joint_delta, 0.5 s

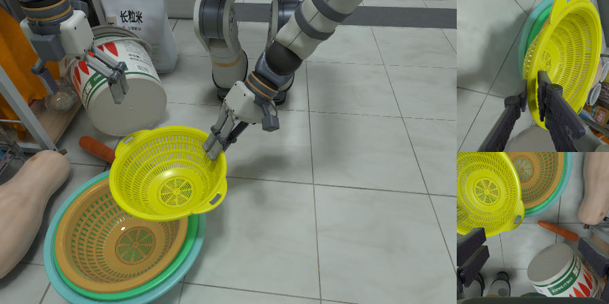R joints 170 46 34 108 -75 -54 46, 496 -275 356, 0 0 -100, 0 -100 0, 120. L joints 142 1 29 102 -9 30 -141, 492 -44 225, 36 -53 -77, 44 -63 64, 13. Torso joints 21. Camera 912 48 712, -64 -10 -76, -13 99 -3

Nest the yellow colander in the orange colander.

R503502500501501498499500 L464321481234662381521487 T498
